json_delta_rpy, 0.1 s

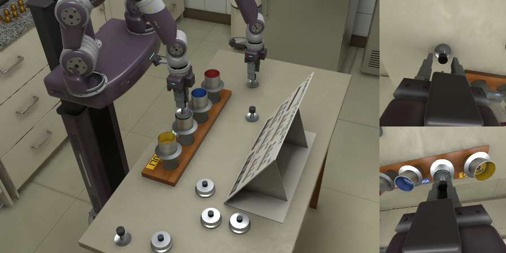R 330 -60 201, 0 0 -100, 0 -100 0, 23. L 440 359 61, -1 0 -100, 0 -100 0, 47. Base. Camera 892 -1071 1137, -35 65 -67, 91 42 -7

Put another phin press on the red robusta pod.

{"right": {"position": {"x": 0.6, "y": -0.7, "z": -7.5}, "grip": 0.12}, "left": {"position": {"x": 0.3, "y": 0.8, "z": -1.8}}}
